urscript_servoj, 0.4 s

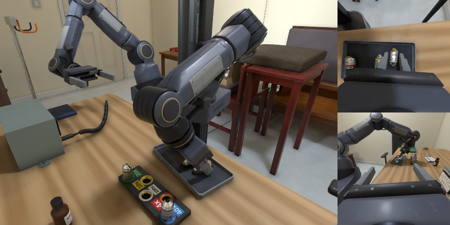R joints 12 37 4 105 65 76 36, 445 -44 150, -4 100 -7, 100 4 7, 110. L joints 27 53 30 63 126 -103 -15, 488 390 22, -49 21 -85, 40 92 0, 30. Torso joints 363. Camera 861 565 370, -72 -53 -45, -59 81 -1
servoj([0.2011, 0.6447, 0.0620, 1.8305, 1.1340, 1.3318, 0.6267]) # right
rq_move(0) # right
servoj([0.4665, 0.9297, 0.5171, 1.0930, 2.1928, -1.7894, -0.2637]) # left
rq_move(185) # left
set_torso([0.363])

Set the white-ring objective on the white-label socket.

servoj([0.4674, 0.9273, 0.5168, 1.0982, 2.1907, -1.7833, -0.2596]) # left
rq_move(255) # left
